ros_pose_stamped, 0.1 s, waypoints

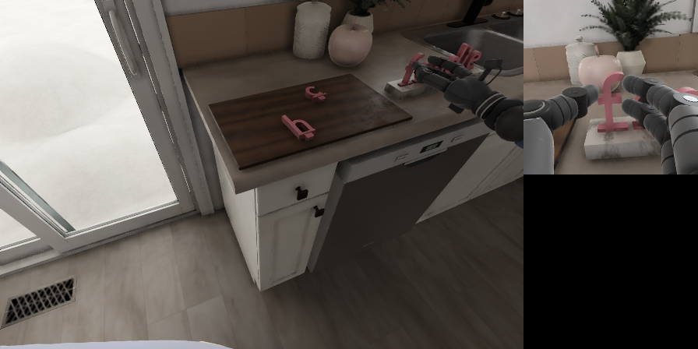R 938 -137 96, 72 69 6, 69 -71 -14, 26, tips 0 -25 177, 15 23 179, -15 25 178. Base. Head 22 47. Camera 131 25 403, 63 26 -73, 37 -93 -1
pose: {position: {x: 0.9380, y: -0.1374, z: 0.0958}, orientation: {x: -0.653, y: -0.211, z: -0.654, w: 0.317}}
gripper: {position: 0.0264}
thumb: {thumb_x: 0.0000, thumb_y: -0.0252, thumb_z: 0.1767}
index: {index_x: 0.0152, index_y: 0.0226, index_z: 0.1786}
middle: {middle_x: -0.0152, middle_y: 0.0249, middle_z: 0.1782}
base: {forward: 0.0000, left: 0.0000, turn_left: 0.000}
head: {pan: 0.383, tilt: 0.819}

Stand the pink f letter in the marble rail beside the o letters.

pose: {position: {x: 0.9033, y: -0.1789, z: 0.1056}, orientation: {x: -0.654, y: -0.212, z: -0.653, w: 0.317}}
gripper: {position: 0.0432}
thumb: {thumb_x: 0.0000, thumb_y: -0.0372, thumb_z: 0.1767}
index: {index_x: 0.0152, index_y: 0.0356, index_z: 0.1786}
middle: {middle_x: -0.0152, middle_y: 0.0369, middle_z: 0.1782}
base: {forward: 0.0001, left: -0.0001, turn_left: 0.000}
head: {pan: 0.373, tilt: 0.818}
